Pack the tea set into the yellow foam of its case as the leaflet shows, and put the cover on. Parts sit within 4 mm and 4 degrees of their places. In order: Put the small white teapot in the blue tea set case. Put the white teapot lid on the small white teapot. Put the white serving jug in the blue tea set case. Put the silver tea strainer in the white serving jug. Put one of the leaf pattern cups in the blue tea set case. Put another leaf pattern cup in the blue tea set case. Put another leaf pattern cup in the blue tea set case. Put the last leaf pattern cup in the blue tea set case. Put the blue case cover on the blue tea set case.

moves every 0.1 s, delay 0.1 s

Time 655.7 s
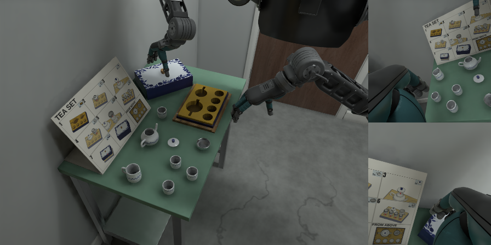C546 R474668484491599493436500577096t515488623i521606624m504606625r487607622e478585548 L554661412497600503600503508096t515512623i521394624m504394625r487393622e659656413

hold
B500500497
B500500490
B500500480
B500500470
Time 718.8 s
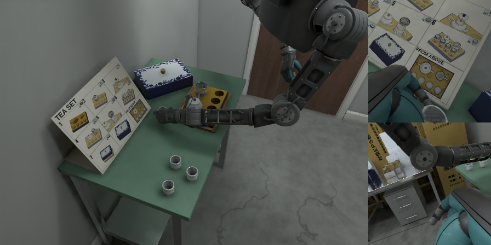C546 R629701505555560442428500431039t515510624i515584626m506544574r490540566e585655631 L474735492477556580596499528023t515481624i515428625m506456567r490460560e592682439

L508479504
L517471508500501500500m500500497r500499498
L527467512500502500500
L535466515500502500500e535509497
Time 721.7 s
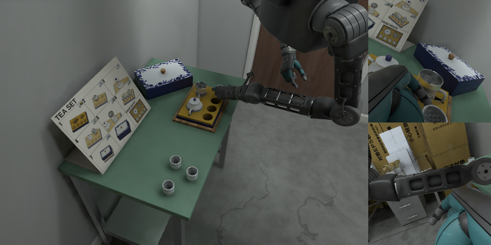C546 R629701505555560442428500431039t515510624i515584626m506544574r490540566e585655631 L543727524488555582599498516024t515481625i515428625m506455563r490458556e649684441

L500511500
L500508500
hold
hold
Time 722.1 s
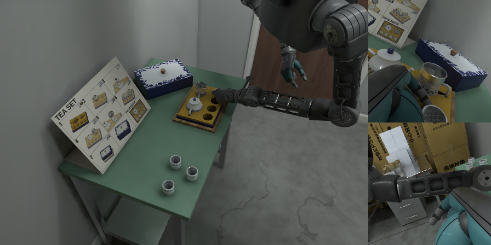C546 R629701505555560442428500431039t515510624i515584626m506544574r490540566e585655631 L543732524488555582599499516024t515481625i516429625m506455563r490458556e647685441

hold
Lt501491498i501509498
Lt500501500i500501500
Lt500502500i500498500
Lt500504500i500496500
Lt500507500i500491500m500501503r500501502
L500500500501500500500t500506500m500500506r500501505
Lt500503500m500500506r500501505
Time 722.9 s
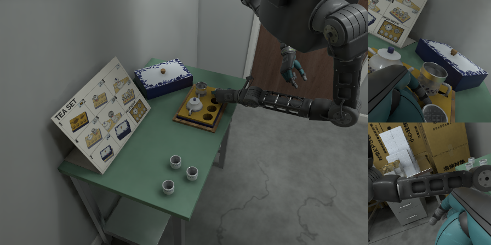C546 R629701505555560442428500431039t515510624i515584626m506544574r490540566e585655631 L543732524488556582599498516031t515486625i516423625m506456563r490458556e647685441

Lm500500506r500501506
Lt500499500m500501505r500501505
Lm500501504r500501504
L500499500
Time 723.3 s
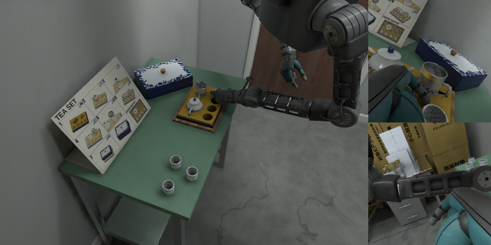C546 R629701505555560442428500431039t515510624i515584626m506544574r490540566e585655631 L543732524488555583599498516036t515488625i516418625m506456571r490460564e647685440

hold
Lm500500501
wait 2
L499494490
L498489478500499500500t500505500i500495500
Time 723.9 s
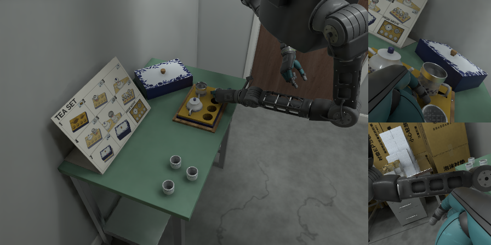C546 R629701505555560442428500431039t515510624i515584626m506544574r490540566e585655631 L543732524488555583599498516035t515488625i516418625m506457574r490460566e647685440

L496488462500495500500
L495490452500491500500
L494492447500488500500
L493493446500486500500
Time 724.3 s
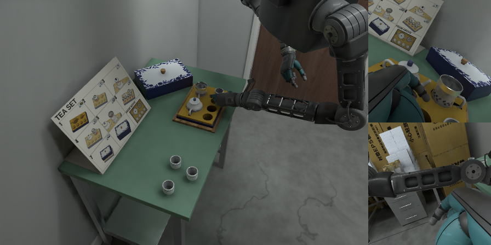C546 R629701505555560442428500431039t515510624i515584626m506544574r490540566e585655631 L542727510482555582597498522042t515492625i515414625m506457574r490460566e651682433

L492495446500485500500
L491496446499485500500
L491498445499486500500
L491498445500486500500
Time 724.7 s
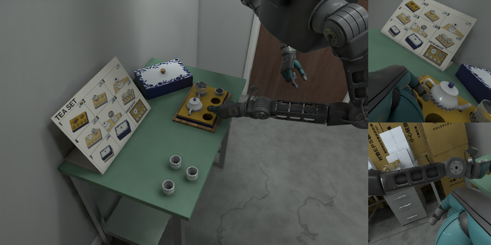C546 R630701505556560442428501431039t515510624i515584626m506544574r490540566e585655631 L538725488467555576591498541042t515493625i515414625m506457574r490460566e660678432

L491499445500485500500
L490499446500485500500
L490499447500485501500
L490499446499485501500
